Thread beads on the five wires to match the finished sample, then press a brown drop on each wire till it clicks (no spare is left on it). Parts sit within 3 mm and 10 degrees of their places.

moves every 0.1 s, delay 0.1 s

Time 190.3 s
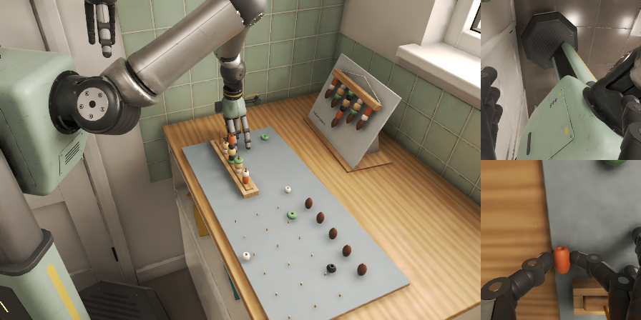C538 R495674504497600505540505409014t500484644i523580644m500516646r477578645e501551443 L424578455493598480537484409126t500576645i523426647m500426647r477426647e347516459

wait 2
R499500500t500503499m500496499
R498500501t500499500i500501500m500499500
R498500501i500499500m500501500
Rt500499500i500499500
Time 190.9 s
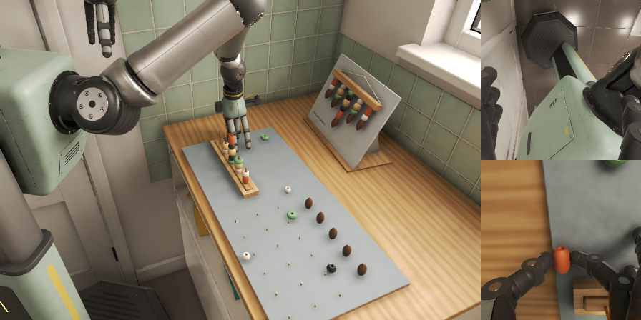C538 R495674505497600505540505409015t500483645i523580644m500517646r477578645e501551444 L423578455493598480537484409126t500576645i523426647m500426647r477426647e347516459

Rt500499500i500499500m500501500
Rt500499500m500501500
Rt500494500i500501500m500506500r500501499
Rt500491500i500509495m500510501r500510495
